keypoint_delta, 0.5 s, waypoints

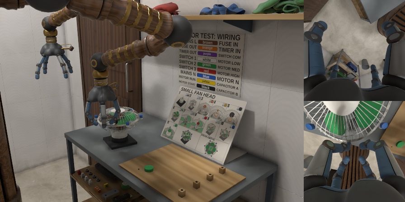R -232 468 1246, 0 100 2, 21 2 -98, 44, tips 0 -30 177, 34 0 179, 0 34 179, -34 0 178. L -573 310 1639, 0 100 0, 77 0 -64, 195, tips 0 110 179, 110 0 179, 0 -110 179, -110 0 179. Base. Camera 634, 0 28 96, 100 1 0

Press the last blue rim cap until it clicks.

R512486492502502516502498471t500482506i503500500m500503500r497500500 L500501501 B500500500
